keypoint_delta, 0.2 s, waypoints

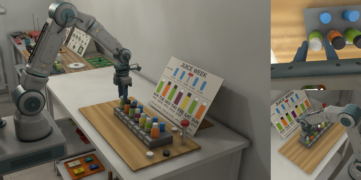R -59 619 1392, 1 100 1, 49 0 -87, 39. Base. Camera 1576, 0 38 92, 100 -1 0

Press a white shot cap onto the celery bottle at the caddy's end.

R500501501498500503503499494 B500500500
